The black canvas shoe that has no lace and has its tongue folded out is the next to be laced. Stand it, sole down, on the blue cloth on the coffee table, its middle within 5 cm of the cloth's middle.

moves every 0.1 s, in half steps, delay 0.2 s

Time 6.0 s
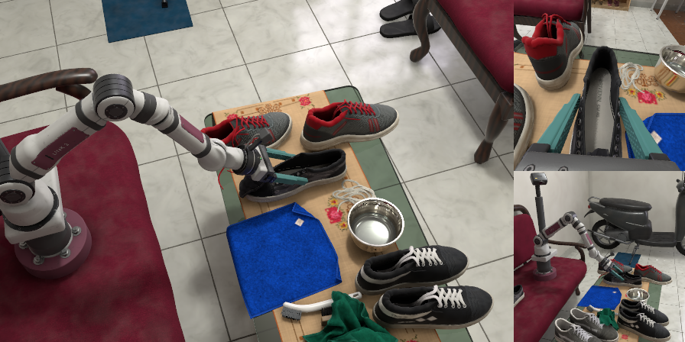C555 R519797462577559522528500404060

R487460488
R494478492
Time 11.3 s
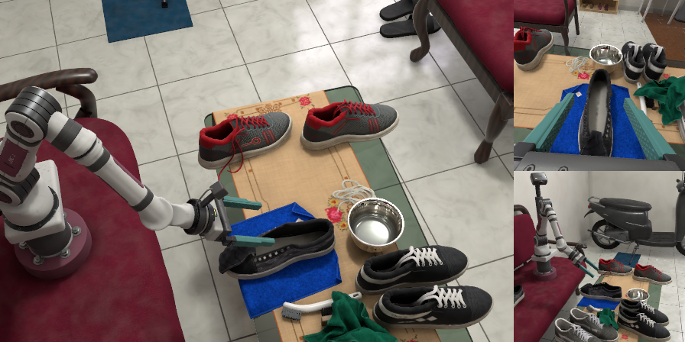C555 R498775411578559522527500404080

done
